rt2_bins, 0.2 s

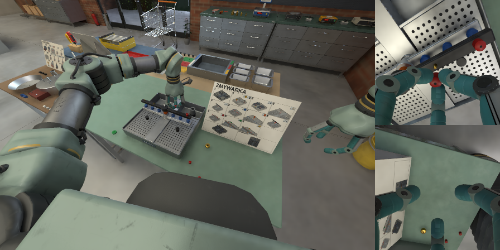R 411 -384 286, 0 0 -100, -87 50 0, 48, tips 0 -32 147, 28 16 147, -28 16 147. L 584 175 195, 1 0 -100, -25 -97 0, 9, tips 0 10 146, 11 -8 146, -12 -6 146. Base. Camera 101 13 654, 62 13 -78, 20 -98 0

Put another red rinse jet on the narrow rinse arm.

0 128 128 128 128 128 128 168 128 128 128 128 128 128 128 128 128 129 129 118 128 128 128 255 128 128 128 128 128 128 128 128 128 128 128 128
